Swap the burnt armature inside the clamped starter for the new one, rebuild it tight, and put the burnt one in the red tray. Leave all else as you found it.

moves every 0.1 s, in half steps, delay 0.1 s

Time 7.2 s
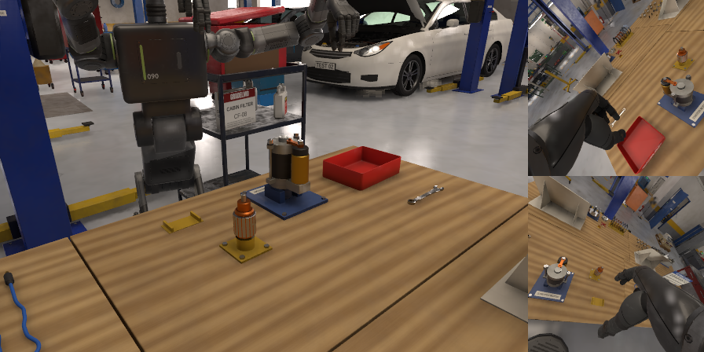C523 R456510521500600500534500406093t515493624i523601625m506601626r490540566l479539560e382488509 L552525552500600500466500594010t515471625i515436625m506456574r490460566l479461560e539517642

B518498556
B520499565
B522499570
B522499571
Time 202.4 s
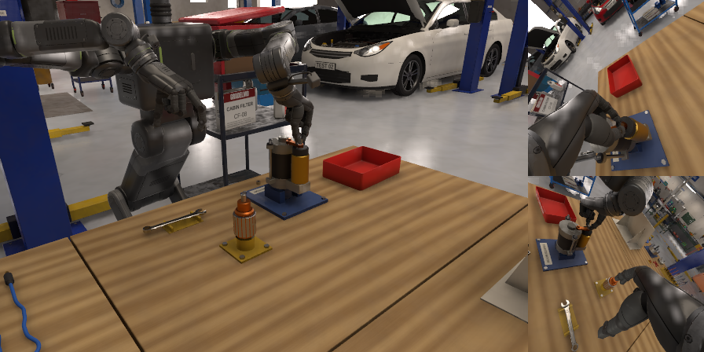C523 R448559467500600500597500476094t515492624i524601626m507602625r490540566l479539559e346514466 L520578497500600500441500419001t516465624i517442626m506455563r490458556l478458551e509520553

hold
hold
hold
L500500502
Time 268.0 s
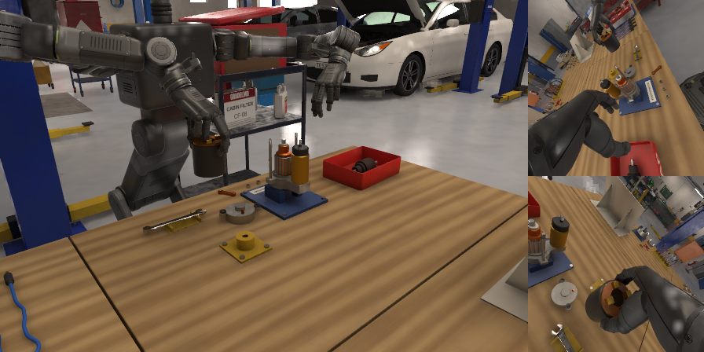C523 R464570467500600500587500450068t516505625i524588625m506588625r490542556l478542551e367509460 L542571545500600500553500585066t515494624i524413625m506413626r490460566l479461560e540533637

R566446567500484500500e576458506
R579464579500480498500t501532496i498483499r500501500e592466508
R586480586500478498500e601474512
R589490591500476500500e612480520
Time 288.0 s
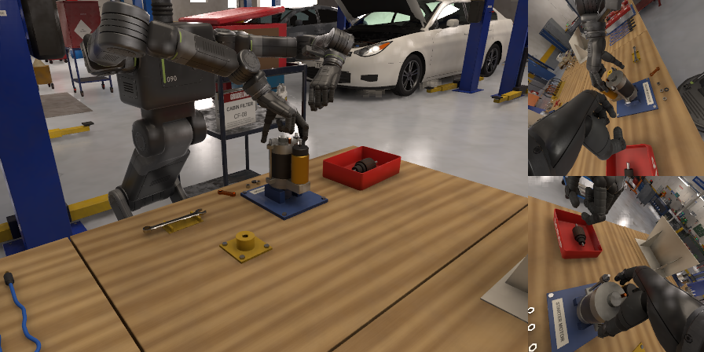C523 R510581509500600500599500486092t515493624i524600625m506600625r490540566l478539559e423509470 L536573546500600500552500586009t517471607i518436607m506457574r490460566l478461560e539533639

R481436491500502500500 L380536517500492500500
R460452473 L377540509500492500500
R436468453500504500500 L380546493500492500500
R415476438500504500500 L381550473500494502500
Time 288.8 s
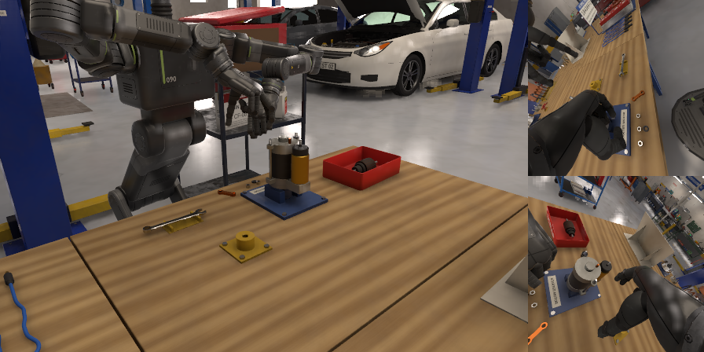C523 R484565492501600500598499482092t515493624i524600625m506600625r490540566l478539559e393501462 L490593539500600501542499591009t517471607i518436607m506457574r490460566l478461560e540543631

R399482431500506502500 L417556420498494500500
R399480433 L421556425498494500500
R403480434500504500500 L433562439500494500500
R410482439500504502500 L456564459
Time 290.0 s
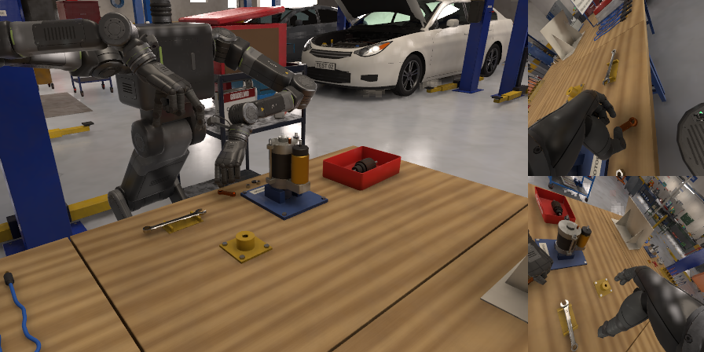C523 R447558467500600500597500476092t515493624i524600625m506600625r490540566l478539559e345514467 L468621518500600500538500593009t517471607i518436607m506457574r490460566l478461560e529567599

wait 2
R505496505 L504498503
L506498503
R503498505
hold
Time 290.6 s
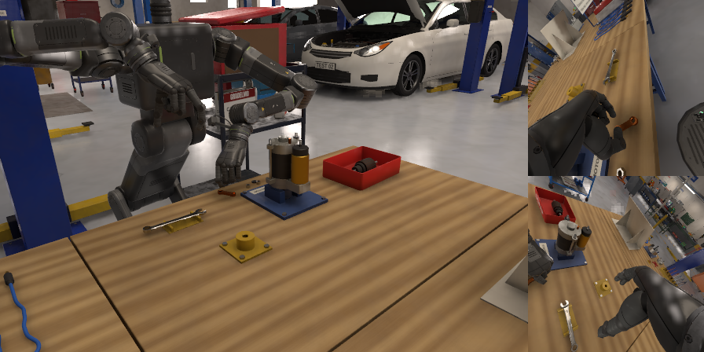C523 R448558467500600500597500476092t515493624i524600625m506600625r490540566l478539559e346514467 L468621519500600500538500593009t517471607i518436607m506457574r490460566l478461560e530567600

hold
L497518504
L495538503498502500500e493514503
L495544503
L500534502
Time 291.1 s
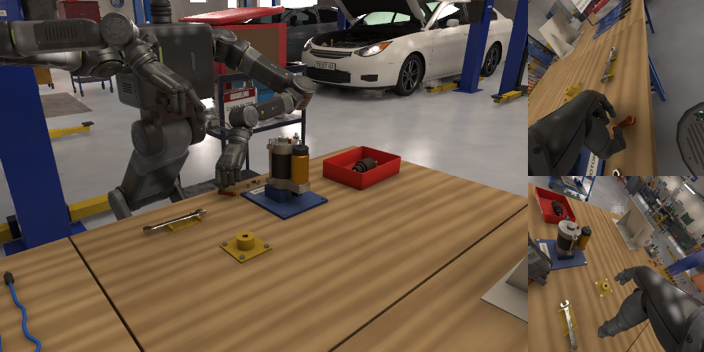C523 R448558467500600500597500476092t515493624i524600625m506600625r490540566l478539559e346514467 L468625519500600500538500592009t517471607i518436607m506457574r490460566l478461560e529568600

L500520502
Lt500497500i500502501
L502500502t500495500i500504501
Li500505500
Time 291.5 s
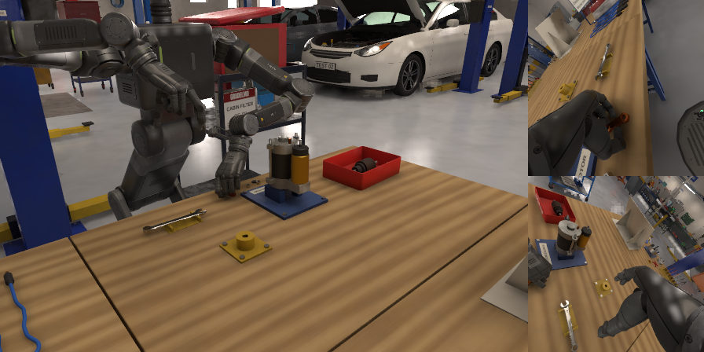C523 R448558467500600500597500476092t515493624i524600625m506600625r490540566l478539559e346514467 L468630519500600500538500592009t517470607i518436608m506457574r490460566l478461560e528571601

Lt500497500i500505500
Li501505500
Lt500498500i501505500
Lt500501499i500501499m500500499r500500499
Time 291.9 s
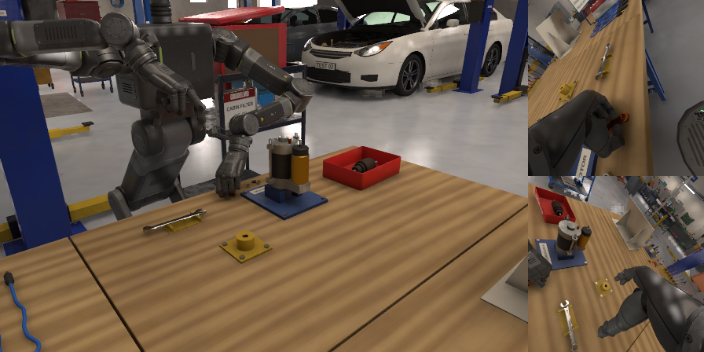C523 R448558467500600500597500476092t515493624i524600625m506600625r490540566l478539559e346514467 L468630519500600499538500592002t517466607i518441608m506457574r490460566l478461560e528571601

Lt500499498i500502498m500500497r500500497l501499498
hold
Lt501496498i501504499m500500497r500500497l501500497
Lm500500497r500500497l500500497
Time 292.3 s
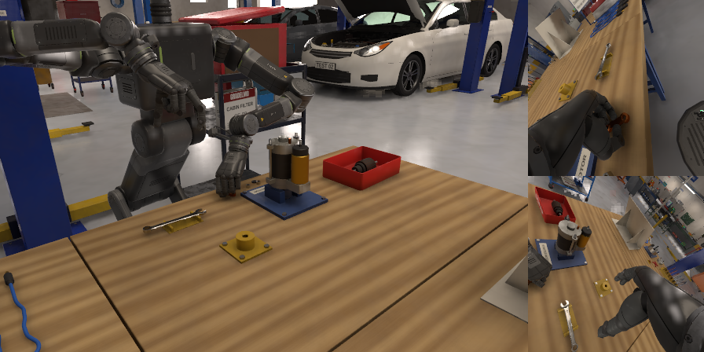C523 R448558467500600500597500476092t515493624i524600625m506600625r490540566l478539559e346514467 L468630519500600500538500592002t517466606i518442607m506456572r490460564l479461558e528571601

Lm500500497r500500497
Lm500500497r500500497l500500498
L500498502m500500497l501499498
L500492502
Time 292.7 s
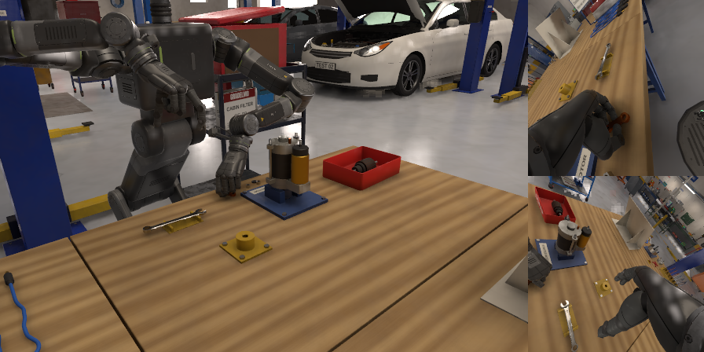C523 R448558467500600500597500476092t515493624i524600625m506600625r490540566l478539559e346514467 L468630519500600499538500592001t518466606i519443608m506456568r490460560l479461555e528571601

L500484502t500497499m500500497r500499498l500499498
L502478500
L502474500
L500458502i500504498m500499499r499498499l500499499
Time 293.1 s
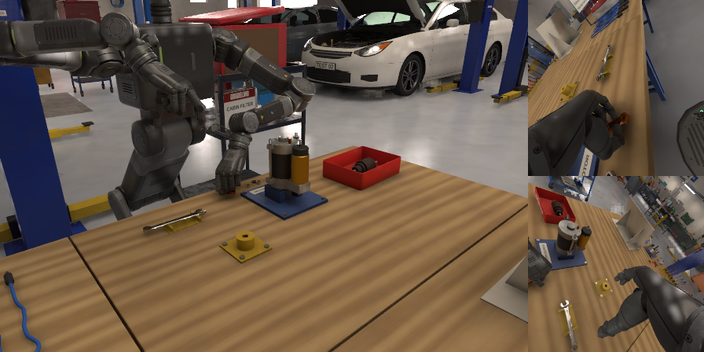C523 R448558467500600500597500476092t515493624i524600625m506600625r490540566l478539559e346514467 L468628519501600500538500592001t518466606i519443608m506456565r490460558l479459553e528570600

L500438502500504502500
L500414500500510500500
L502398502500514500500
L500386502500518500500e525424480
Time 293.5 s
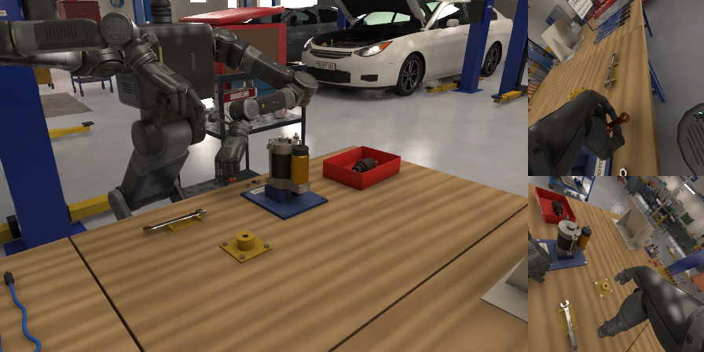C523 R448558467500600500597500476092t515493624i524600625m506600625r490540566l478539559e346514467 L468616519500600499541500591002t518466606i518443608m506455564r490458557l478458552e531563599

L500382502502520500500e524418479
L502378500502522500500e519418481
L508378499500522500500
L530386491500524500500
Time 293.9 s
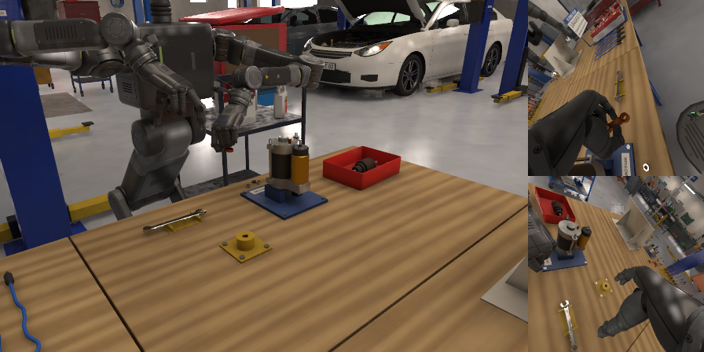C523 R448558467500600500597500476092t515493624i524600625m506600625r490540566l478539559e346514467 L468591519500600500554500584002t518466606i518443608m506455564r490458557l478458552e536547595

L555404482502524502500
L586436471502520502500
L605468464500518500500
L613490461500516500500
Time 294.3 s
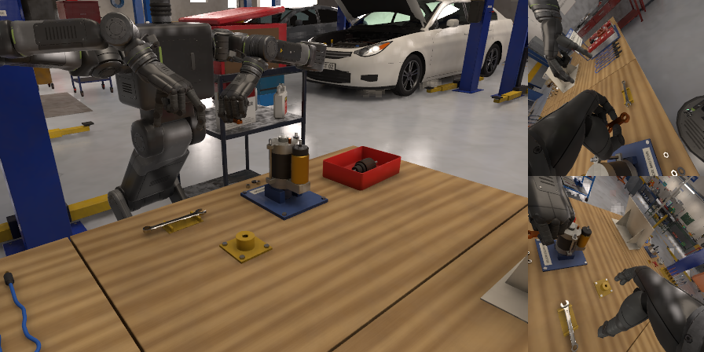C523 R448558467500600500597500476092t515493624i524600625m506600625r490540566l478539559e346514467 L478572515500600500567500575002t518466606i518443608m506455564r490458557l478458552e538536595

L614500459500514500500
L611504461500512500500
L607506464498512500500
L590508472498512500500e491498470
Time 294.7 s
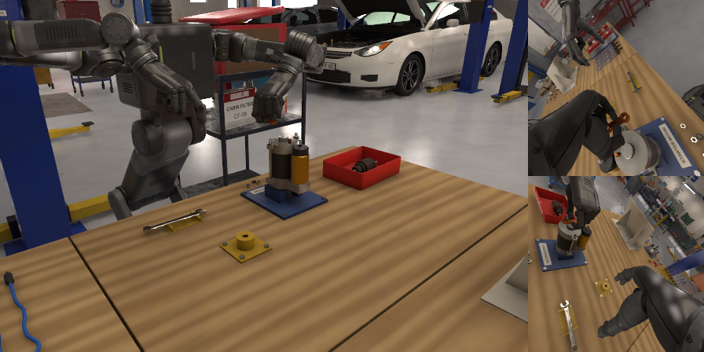C523 R448558467500600500597500476092t515493624i524600625m506600625r490540566l478539559e346514467 L502571505499600500574500567002t518466606i518443608m506455564r490458557l478458552e537538593

L566514478498508498500e492496474
L538522488498504498500
L517530497
L506522503
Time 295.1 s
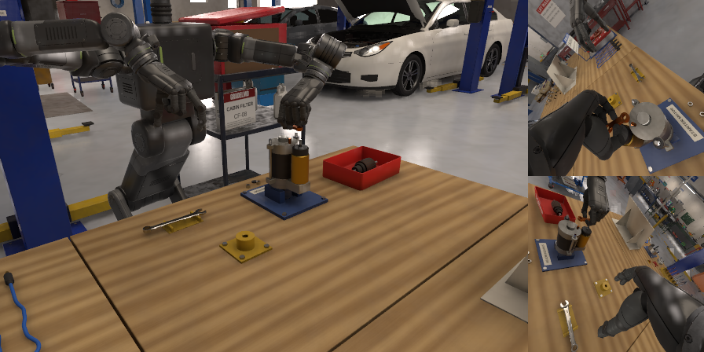C523 R448559467500600500597500476092t515493624i524600625m506600625r490540566l478539559e346514467 L517575500499600500578501563002t518466606i518443608m506455564r490458557l478458552e535538589

hold
hold
hold
L500498502
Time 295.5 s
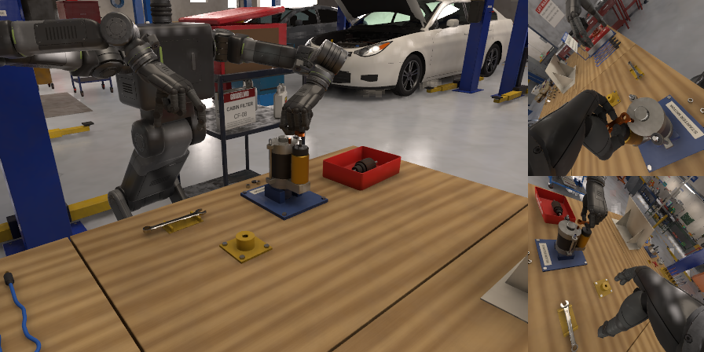C523 R448558467500600500597500476092t515493624i524600625m506600625r490540566l478539559e346514467 L517578500500600499578501563002t518466606i518443608m506455564r490458557l478458552e535540589

hold
L500502502498498502500
L497504504495498503500
L499506504495496505500
L499506504495496505500
hold
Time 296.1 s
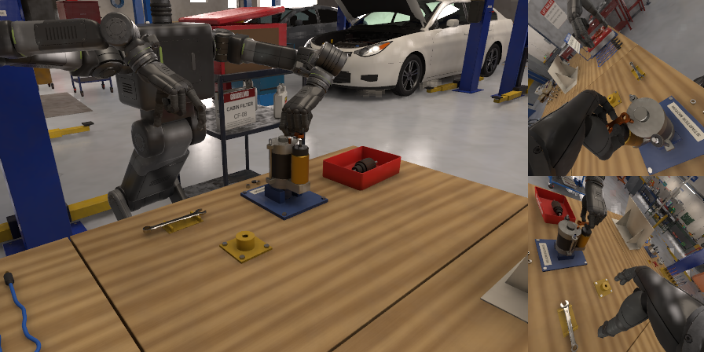C523 R448558467500600500597500476092t515493624i524600625m506600625r490540566l478539559e346514467 L517579500498600497577504564002t518466606i518443608m506455564r490458557l478458552e536542590

hold
L500504502
L500512502
L500516502
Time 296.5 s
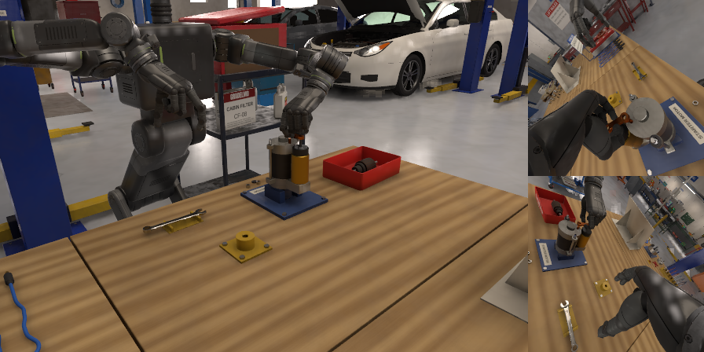C523 R448558467500600500597500476092t515493624i524600625m506600625r490540566l478539559e346514467 L517580500496600496576506565002t518466606i518443608m506455564r490458557l478458552e536543591

L499514504
L499516504
L499514504
L500508502
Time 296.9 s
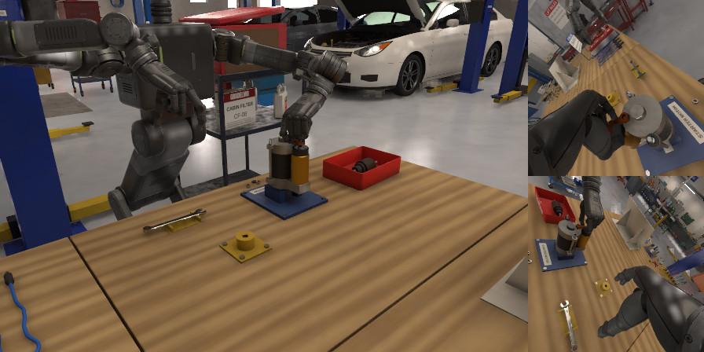C523 R448558467500600500597500476092t515493624i524600625m506600625r490540566l478539559e346514467 L517584500496600496576505565002t518466606i518443608m506455564r490458557l478458552e535545591

hold
Lt500498500i501504497
hold
hold
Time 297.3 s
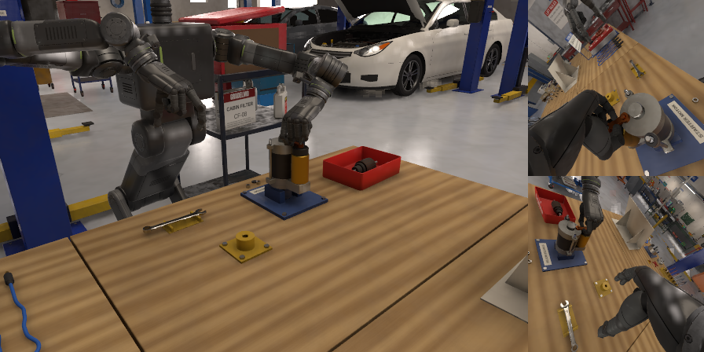C523 R448558467500600500597500476092t515493624i524600625m506600625r490540566l478539559e346514467 L517585500496600496576505565002t518466606i518443608m506455564r490458557l478458552e535545591

hold
hold
L499498504
hold
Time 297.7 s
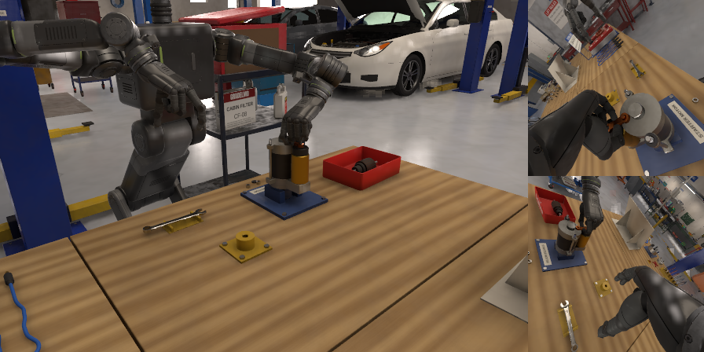C523 R448558467500600500597500476092t515493624i524600625m506600625r490540566l478539559e346514467 L517585500496600496576505565002t518467607i519443607m506455564r490458557l478458552e535545591

hold
hold
Lt500498499i500502499
L499498504500498500500t501500500i500500501
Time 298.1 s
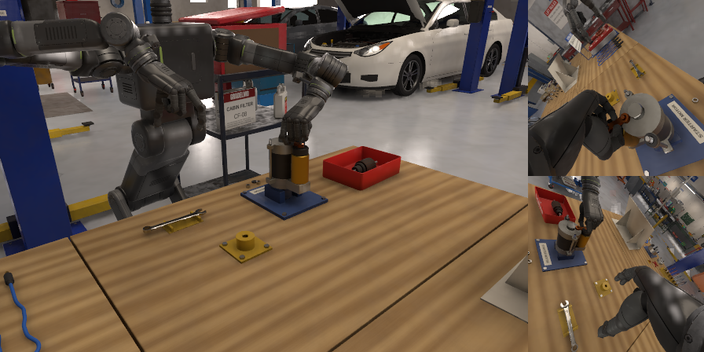C523 R448558467500600500597500476092t515493624i524600625m506600625r490540566l478539559e346514467 L517585500496600496576505565002t517467607i519443607m506455564r490458557l478458552e535545591

Lt500501500i500499500
Lt500502500i500498500
L500498502t500503500i500498499
L500494502t500503500i500497500
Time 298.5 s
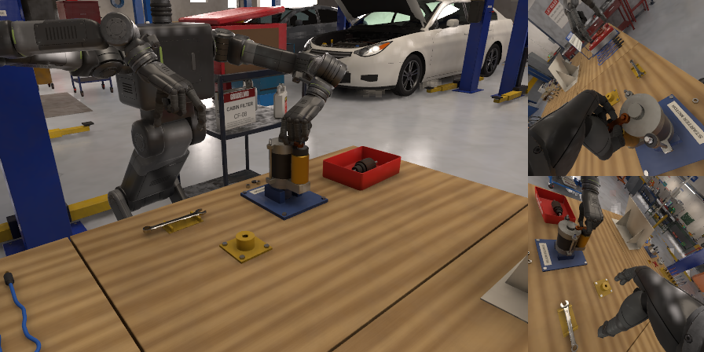C523 R448558467500600500597500476092t515493624i524600625m506600625r490540566l478539559e346514467 L517585500496600496576505565004t518468607i518442608m506455564r490458557l478458552e535545592

L500476502t500504500i499494500m500501504r500501502l500501502
L500456502m500500506r500501504l501503503
L500446502i499496500m500500506l501502504e504470499
L499444504t500500499m500500506l500500502
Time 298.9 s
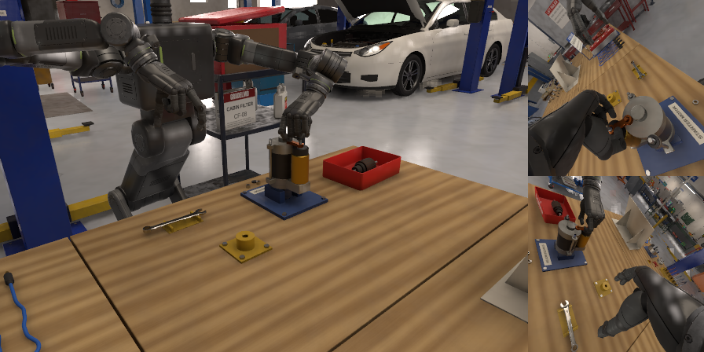C523 R448558467500600500597500476092t515493624i524600625m506600625r490540566l478539559e346514467 L517581500496600496576505565011t518472607i518436607m506456567r490459559l478460554e536544591

L501446504r500500502l500500502
L500452502t500499500m500500503r500500502l500500502
L500470502r500500502
Lr500500502l501500502
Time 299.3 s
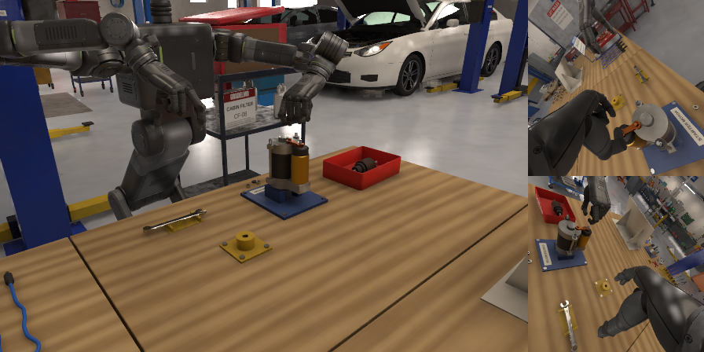C523 R448558467500600500597500476092t515493624i524600625m506600625r490540566l478539559e346514467 L517570500496600496576505565012t518472606i517434608m506456573r490459562l478461557e536538590

Lr500500502
Lr500500502
L499498504t499503500i499497500l500500501
L499496504r500501501
Li500498500
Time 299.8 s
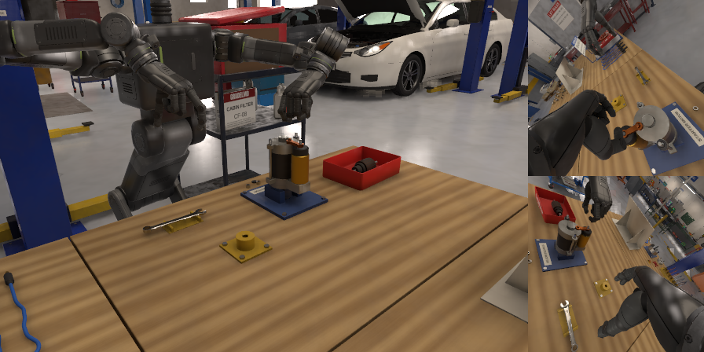C523 R448558467500600500597500476092t515493624i524600625m506600625r490540566l478539559e346514467 L517569500496600496576505565012t518472607i517434608m506456574r490459565l479461559e536537590

hold
L497498506
L484498526
L466498551500502500500
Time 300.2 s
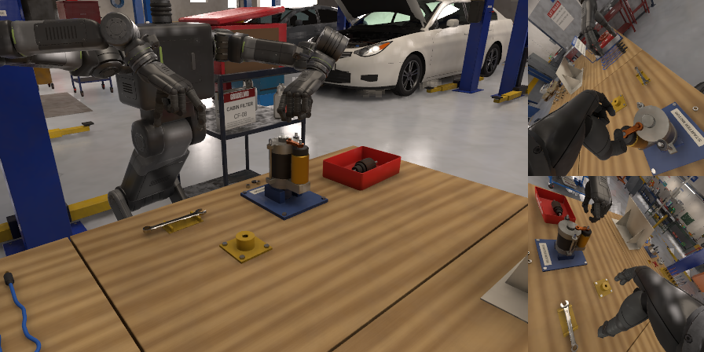C523 R448558467500600500597500476092t515493624i524600625m506600625r490540566l478539559e346514467 L517568500496600496576505565016t517475607i517432608m506456574r490460566l478461559e536537590

L447500577500502498500e518502566
L437500591502504498500e517498574
L432502597502504498500e513500573
L430504598504504499500e509502572
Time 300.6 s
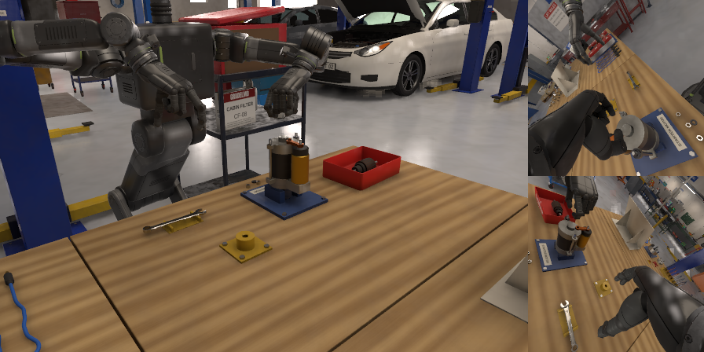C523 R448558467500600500597500476092t515493624i524600625m506600625r490540566l478539559e346514467 L507569514498600497577504564016t517475607i517432608m506456574r490460566l478461559e540538603

L432516597504502499500e505504570
L435530591502502498500
L448556575502502498500
L466576551502502500500
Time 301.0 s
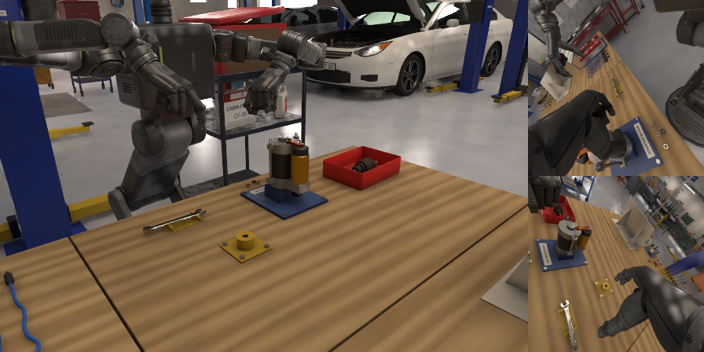C523 R448559467500600500597500476092t515493624i524600625m506600625r490540566l478539559e346514467 L495571532499600498578502563016t517475607i517432608m506456574r490460566l478461559e541539618

L481592527
L493598509
L500602502
L502602500e487540504
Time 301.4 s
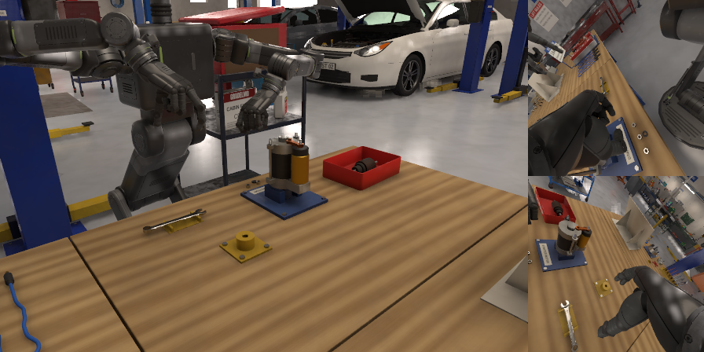C523 R448558467500600500597500476092t515493624i524600625m506600625r490540566l478539559e346514467 L488591541500600499578501562016t517475607i517432608m506456574r490460566l478461559e539547625

L500602502e488536502
L500596502
L500582502
L500564500
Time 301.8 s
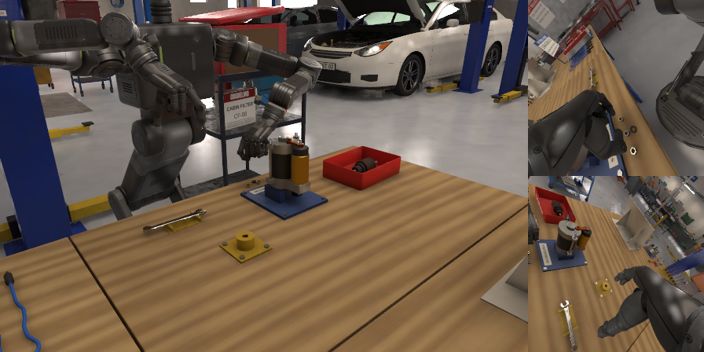C523 R448558467500600500597500476092t515493624i524600625m506600625r490540566l478539559e346514467 L488612541499600500578501562016t517475607i517432608m506456574r490460566l478461559e537556626

L502536500
hold
hold
hold
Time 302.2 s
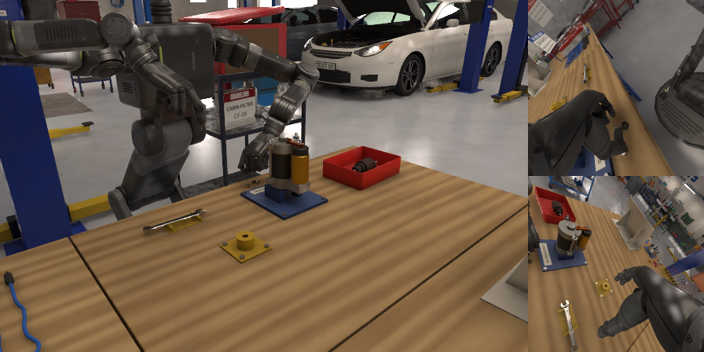C523 R448558467500600500597500476092t515493624i524600625m506600625r490540566l478539559e346514467 L488622541500600499578501562016t517475607i517432608m506456574r490460566l478461559e535560625

L498512500500502500500
L498526498502502498500
L498530500
L500524500500500500500
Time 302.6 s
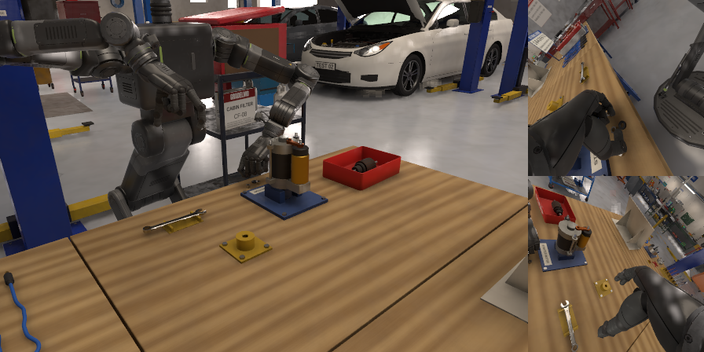C523 R448558467500600500597500476092t515493624i524600625m506600625r490540566l478539559e346514467 L488625541500600500579500561016t517475607i517432608m506456574r490460566l478461559e535561625

L502522502
L500520502
L500512500
L500504500t501497500i500503500
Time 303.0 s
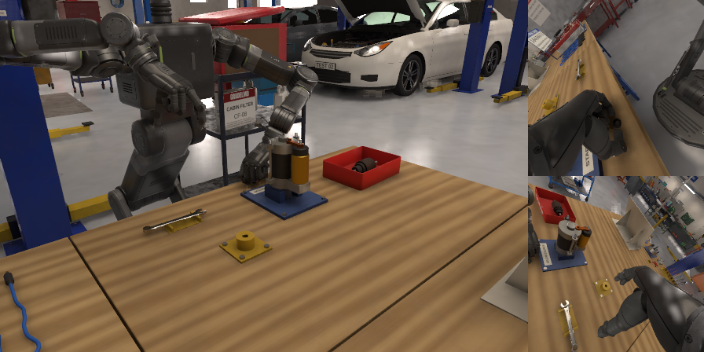C523 R448558467500600500597500476092t515493624i524600625m506600625r490540566l478539559e346514467 L488630541500600500579500561016t517475607i517432608m506456574r490460566l478461559e534563624

Lt500495500i500505501
hold
Lt500497500i500505500
L502500502i501505500
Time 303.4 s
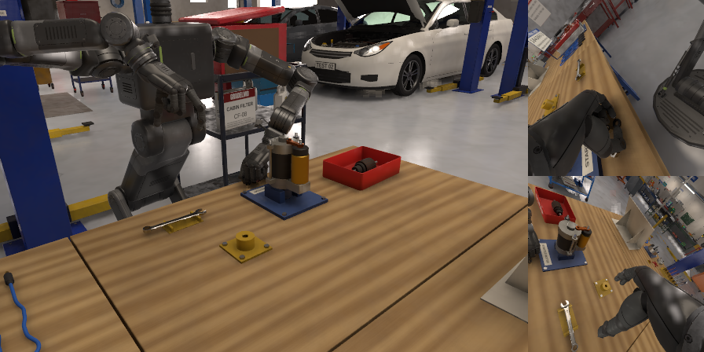C523 R448558467500600500597500476092t515493624i524600625m506600625r490540566l478539559e346514467 L488630541500600500579500561009t517470607i518436608m506456574r490460566l478461559e534564624

Lt501498500i501505500
Lt500498500i500505500
Li500502500
Lt500499499i500501499
Lt501497498i501503498m500500497r500500497l501500497
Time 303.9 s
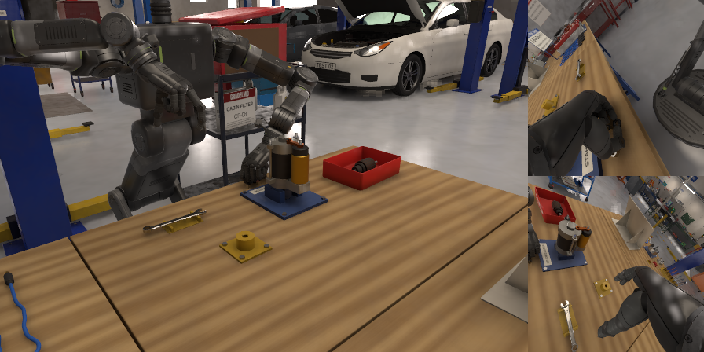C523 R448558467500600500597500476092t515493624i524600625m506600625r490540566l478539559e346514467 L488630541500600500579500561005t517469607i518441608m506456574r490460566l478461559e534564624

hold
Lt501496498i501505498m500500497r500500497
Lt500497498m500500497r500500497l500500498
Lm500500497l500500498
Lm500500497r500500497l500499498
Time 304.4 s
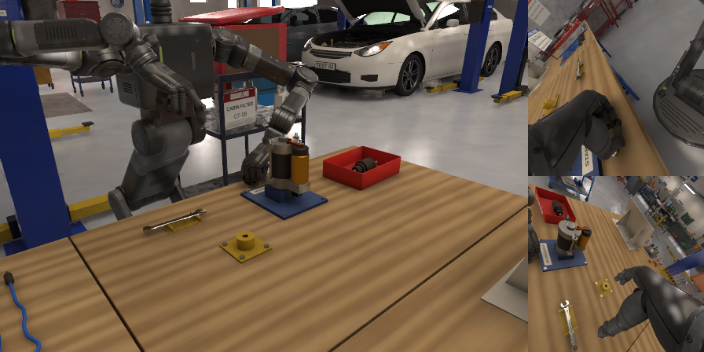C523 R448558467500600500597500476092t515493624i524600625m506600625r490540566l478539559e346514467 L488630541500600500579500561004t518468606i519440608m507456570r490460562l479461556e534564624

L500498502
L500492502m500500497r500499498l501499498
L500486500
L502480500
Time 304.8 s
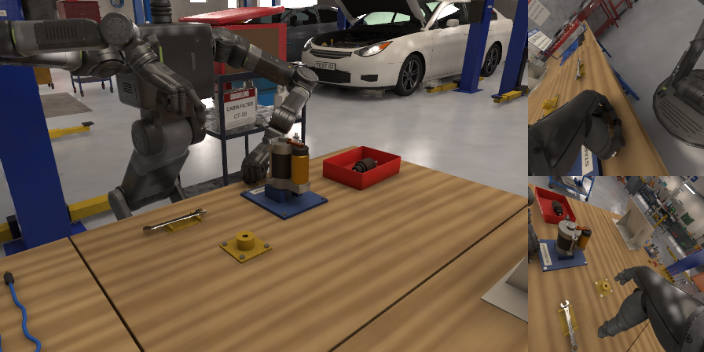C523 R448558467500600500597500476092t515493624i524600625m506600625r490540566l478539559e346514467 L488630541500600500579500561004t518468606i518441608m507456567r490460559l479460554e534564624

L502476500m500500499r500499499l500499499
L500464500
L500450502
L500428502e514464500
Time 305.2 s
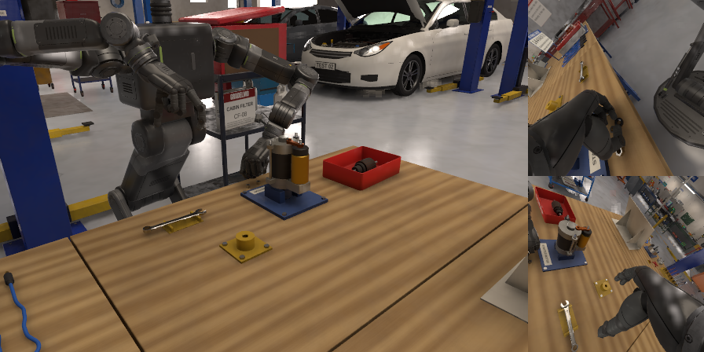C523 R448558467500600500597500476092t515493624i524600625m506600625r490540566l478539559e346514467 L488624541500600500579500561004t518467606i518441608m507456565r490459558l479459552e535561624

L500408500
L500398500
L500400502
L500400502
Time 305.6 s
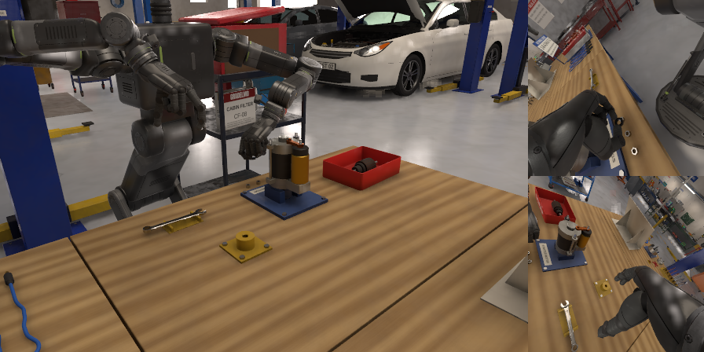C523 R448558467500600500597500476092t515493624i524600625m506600625r490540566l478539559e346514467 L488609540500600500579500561004t518467606i518441608m507456565r490459558l479458552e538554625

L500398500
L502400498500498500500
L503402492500494500500e511450483
L510414473502480500500
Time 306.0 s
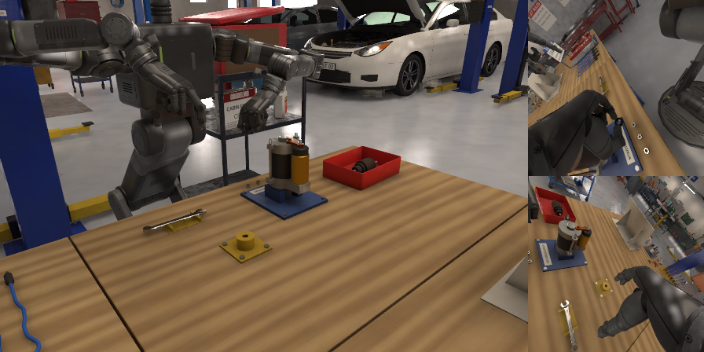C523 R448558467500600500597500476092t515493624i524600625m506600625r490540566l478539559e346514467 L488586540500600500579500562004t518467606i518441608m507456565r490459558l479458552e540545623

L518430450502464500500
L526458427500448502500
L530482412500436500500
L533494404500430500500
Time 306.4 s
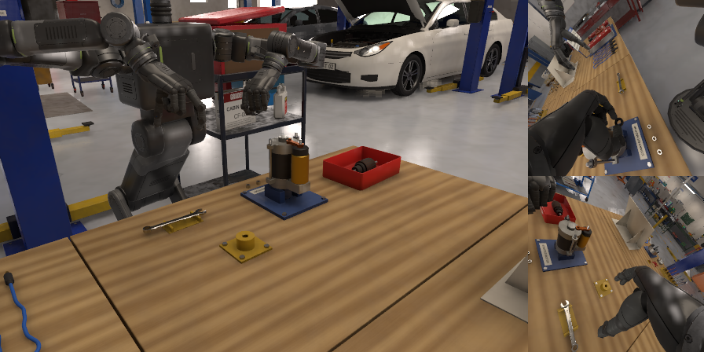C523 R448558467500600500597500476092t515493624i524600625m506600625r490540566l478539559e346514467 L492571531500600501562500579004t518467606i518441608m507456565r490459558l479458552e541537617

L533498406498432500500
L529500418498438500500
L525502433498448498500
L518508448498460498500
